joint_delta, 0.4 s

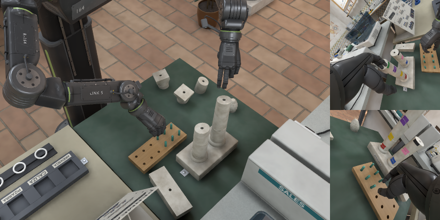R joints 73 43 -109 106 28 -47 74, 502 -118 82, -1 0 -100, 94 33 -1, 8, tips 12 25 104, 13 54 105, 5 36 62, -8 34 56, -18 33 50. L joints 77 28 -71 77 81 -63 -9, 619 60 283, -1 1 -100, -59 81 1, 59, tips 13 -3 104, 20 -74 105, 5 -75 105, -8 -34 56, -18 -32 50. Torso joints 756. Base. Camera 998 -637 1067, -42 48 -77, 76 66 0

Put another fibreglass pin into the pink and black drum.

R477476504476477500518500t501500500i500500500m500500500r500500500l500500500 L410654482687436534654501t500500500i500501500m500500500r500500500l500500499 B500500500
